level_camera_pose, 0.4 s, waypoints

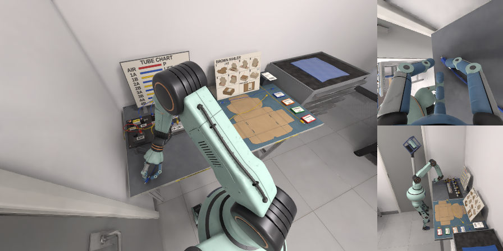R -209 671 181, -33 67 -67, 30 74 59, 26, tips 0 -21 147, 18 11 146, -18 11 147. Base. Head -20 53. Camera 709, 0 80 60, 100 0 0
R448668295467567433530574559026t500500500i500500500m500500500 B500500500 E500500

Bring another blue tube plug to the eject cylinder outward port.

R446672294466567434530574559027t500499500m499501500
